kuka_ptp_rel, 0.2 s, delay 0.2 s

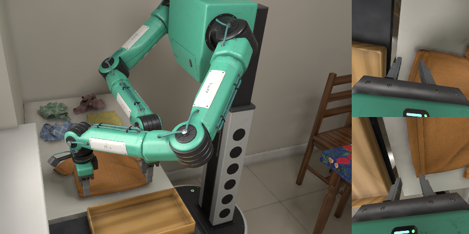R joints 55 -15 -99 77 57 -84 96, 360 237 848, 0 0 -100, 1 -100 0, 42. L joints 53 40 -77 90 63 -78 49, 578 236 847, -1 -1 -100, 0 -100 1, 42. Torso joints 770. Base. Camera 681 1152 1633, -36 -79 -49, -92 38 7

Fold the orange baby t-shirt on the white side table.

L: PTP_REL {A1 0.03, A2 -0.20, A3 0.00, A4 -0.11, A5 -0.04, A6 -0.06, A7 0.07}
